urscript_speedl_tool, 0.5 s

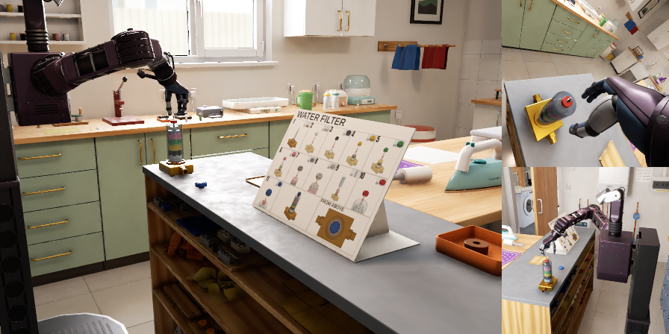R -262 195 1608, 0 100 0, 46 0 89, 52, tips 12 7 105, 20 72 105, 5 72 105, -8 33 55, -18 33 50. Base. Camera 419, 0 24 97, 100 1 0

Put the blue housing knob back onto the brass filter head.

speedl(in_tool([-0.166, -0.112, 0.125, 0.01, 0.01, -0.20]), a=5)
rq_move(88)
set_thumb([0.000, 0.000, 0.000])
set_index([0.000, 0.000, 0.000])
set_middle([0.000, 0.000, 0.000])
set_ring([0.000, 0.000, 0.000])
set_little([0.000, 0.000, 0.000])
set_base([0.000, 0.000, 0.000])
